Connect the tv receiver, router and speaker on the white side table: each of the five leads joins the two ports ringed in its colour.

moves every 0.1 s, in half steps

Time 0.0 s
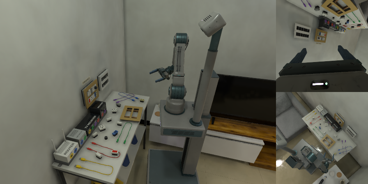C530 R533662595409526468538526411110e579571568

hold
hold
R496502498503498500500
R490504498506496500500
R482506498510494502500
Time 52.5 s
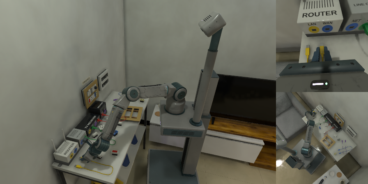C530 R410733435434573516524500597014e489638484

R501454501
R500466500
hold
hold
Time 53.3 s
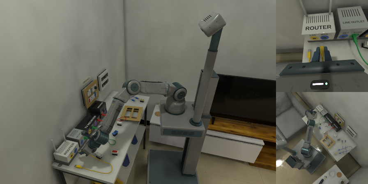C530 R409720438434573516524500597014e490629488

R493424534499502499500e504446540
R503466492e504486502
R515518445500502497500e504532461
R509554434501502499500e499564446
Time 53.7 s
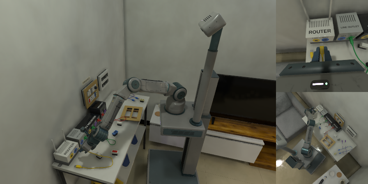C530 R410716434435574517525500597014e490625489

R496564452
R478548482
R470528500499500501500
R477510508
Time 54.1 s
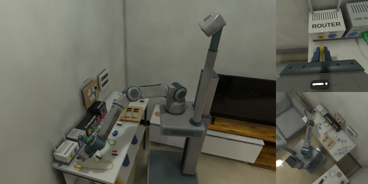C530 R406725430435574517526500597014e490638482

R488502505
R496500501
R497500500
hold
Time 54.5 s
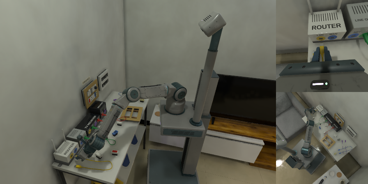C530 R404725431435574517526501597014e489639482

hold
hold
R487500501
R476498503
R476500503
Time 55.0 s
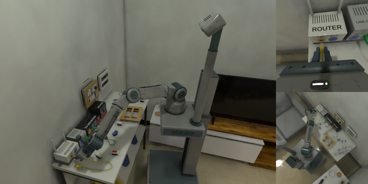C530 R402725431435574517526501597014e489641482

R483500505
R487500504
R486498505
R486498505
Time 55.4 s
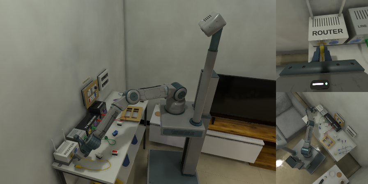C530 R399725432435574517526500597014e489643482

R483498505
R480498505
R479500506
R474500505
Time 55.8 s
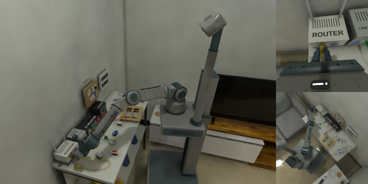C530 R397725432436575517526500597014e489645482

R471500507
hold
hold
R486498502
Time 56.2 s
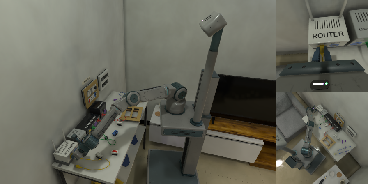C530 R397725432436575517526500597014e489647481

R493498501
R500498500
R503498500
R503498500
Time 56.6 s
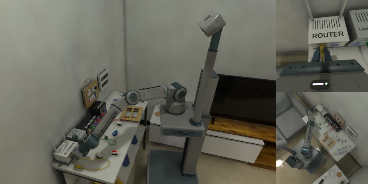C530 R397725432435574517525501597014e488644482

hold
R501498501
R503498500
R501498499501500501512
hold
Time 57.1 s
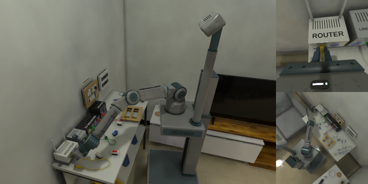C530 R397725432434574517525500597015e489645482

R504496499
R523480495
R547464492500502500500e505444512
R574466497499508499500
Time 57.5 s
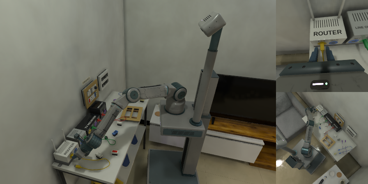C530 R402721431434573517525500597026e489638483

R589486510500514497500
R576498538500526497500
R556500563499534496500
R538502579499538496500
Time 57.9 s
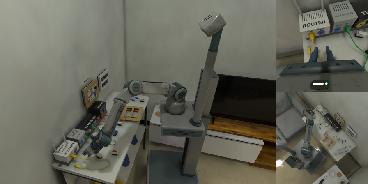C530 R418719438439575527541501591026e492627485

R532502582499540496500e493482531
R531502580499540496500
R530502582497540494500
R531502580497538494500
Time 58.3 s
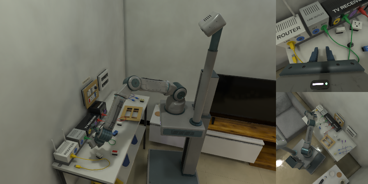C530 R424720455451577542565501576026e490622491

R531502580497538497500
R531502580497540497500e494486535
R532502579497540497503e493488539
R531500580497538497500e494486541
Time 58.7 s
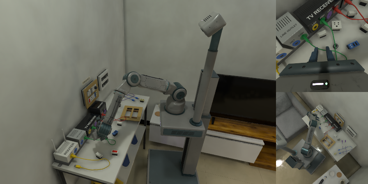C530 R431720472466579552584501554029e489619499

R532500579497538497500e496486542
R531502578497538497500
R531502578497538497500
R532502579496538498500
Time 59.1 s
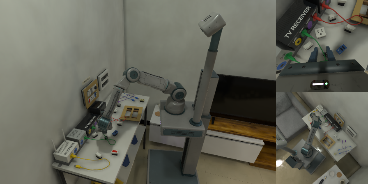C530 R437721489483580557596500529029e489615508

R532502579496538498500
R531500578496538498500e500488552
R531500578496540498500e499490555
R531502578497540500500e502488555
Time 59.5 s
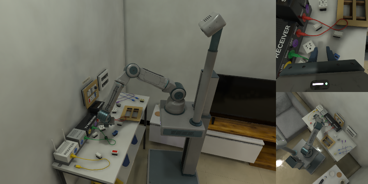C530 R444721506500582557600500500029e489612519

R532502579497538500500
R531502578497538500500
R531500578497538500500
R531500578496538501500e512488557
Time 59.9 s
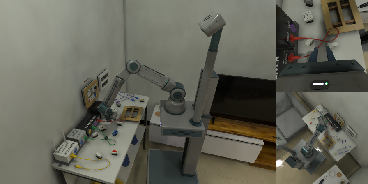C530 R451721522515584553596500472029e491609529

R533500576496538501500e513490561
R533502576496538501500
R531502575496538501500
R530502576497538500500
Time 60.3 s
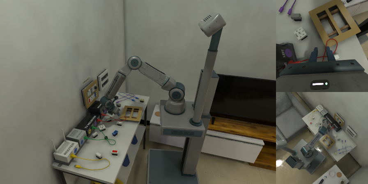C530 R458722539528585544584500446029e494606542

R531502578499538501500
R530502576497538503500e519484529
R531500575497538503500e518480513
R530500573497538503500e514484509
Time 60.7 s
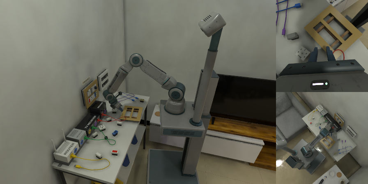C530 R464722555538587533566500425029e498603548

R531502575497538503503e512488513
R530502576497538503500e512492522
R530502576498538504500e513496526
R530502576500538503500
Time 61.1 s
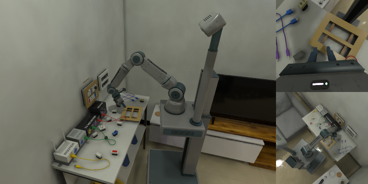C530 R471722571543588519542499409032e500602553

R531500575500538503500
R531500575498538504500
R530502576498538504500
R528502575500538503500
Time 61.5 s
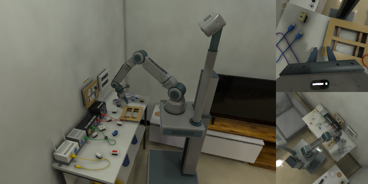C530 R477723587544590506515500401032e505603563

R530502573500536503500
R530502573500538503500e517512539
R529502572500538503500e510516532
R524504567501538504500e510516532
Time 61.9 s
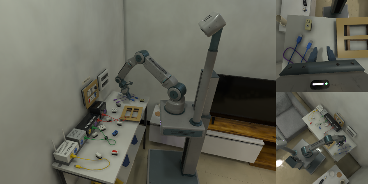C530 R484723603542590494486499401032e508606571

R523508560501538504500e511520536
R519514550500538503500e503524527
R514516539500538500500e491530514
R509520527500536500500e486530508
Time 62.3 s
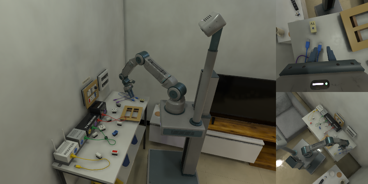C530 R488725614537591483459499409032e508611577

R508520520500534500500e488528508
R506518516500528500500e490524507
R502514511500520500500e493518504
R501508504500512500500e493510498
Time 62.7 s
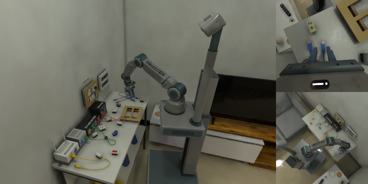C530 R489729618533591475441499419032e506616578

Re492506494
hold
R500500500e492504491
hold
